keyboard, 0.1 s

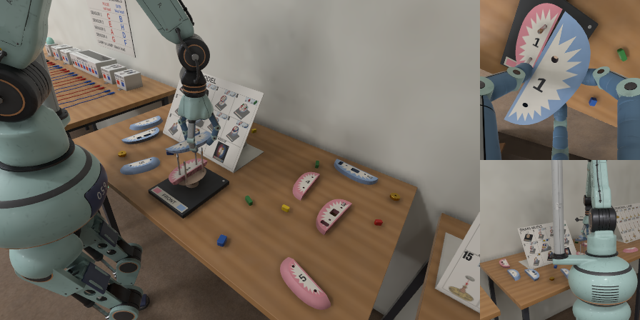R -107 407 650, 0 100 0, 78 1 -63, 54, tips 0 -43 147, 27 17 145, -26 16 145. Base. Camera 598, 2 58 81, 100 -4 0

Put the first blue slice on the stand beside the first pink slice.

> d2 f5 i1 q1 j1 x15
